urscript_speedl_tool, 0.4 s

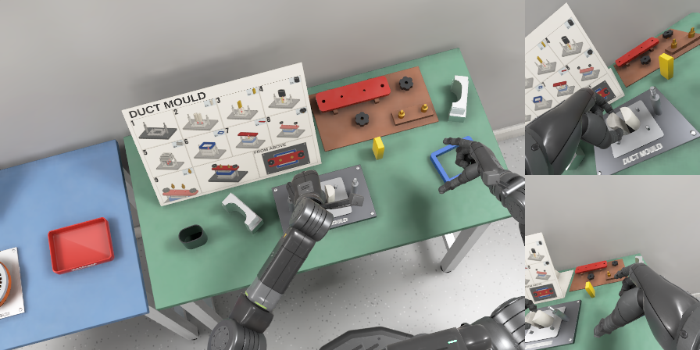R 268 1464 539, -72 68 13, 17 0 99, 70, tips 15 -12 123, 15 104 124, 6 44 74, -10 40 67, -21 39 60. L -20 1561 509, 12 99 6, 26 3 -97, 15, tips 16 -26 124, 16 -67 125, 7 -45 63, -10 -43 56, -22 -42 51. Base. Camera 1641, -9 94 34, 100 10 0

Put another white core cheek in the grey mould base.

speedl(in_tool([0.047, 0.123, 0.189, 0.38, -0.40, -0.53]), a=5) # right
rq_move(141) # right
set_thumb([0.000, 0.034, 0.000]) # right
set_index([0.000, -0.037, 0.000]) # right
set_middle([0.000, 0.000, 0.000]) # right
set_ring([0.000, 0.000, 0.000]) # right
set_little([0.000, 0.000, 0.000]) # right
speedl(in_tool([0.000, 0.000, -0.001, 0.00, 0.00, 0.00]), a=5) # left
rq_move(204) # left
set_thumb([-0.001, 0.034, 0.006]) # left
set_index([-0.003, -0.034, 0.006]) # left
set_middle([0.000, 0.000, 0.000]) # left
set_ring([0.000, 0.000, 0.000]) # left
set_little([0.000, 0.000, 0.000]) # left
set_base([0.000, 0.000, 0.000])
